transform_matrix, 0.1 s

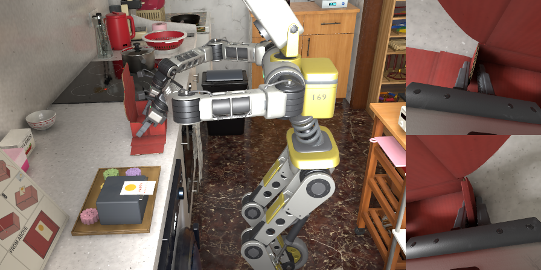R 585 -136 20, 51 7 -86, 16 -99 1, 14. L 564 50 20, 64 10 -76, 14 -99 -1, 17. Base. Camera 174 1309 684, 11 -88 -47, -99 -10 -5
right matrix: 0.846 0.155 0.509 0.585 0.136 -0.988 0.075 -0.136 0.515 0.006 -0.857 0.020; gripper: 0.014
left matrix: 0.754 0.142 0.641 0.564 0.105 -0.990 0.096 0.050 0.648 -0.005 -0.762 0.020; gripper: 0.017
base: 0.000 0.000 0.000

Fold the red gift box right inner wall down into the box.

right matrix: 0.902 0.156 0.403 0.581 0.146 -0.988 0.056 -0.137 0.406 0.008 -0.914 0.021
left matrix: 0.742 0.151 0.653 0.561 0.110 -0.988 0.104 0.039 0.661 -0.006 -0.750 0.029
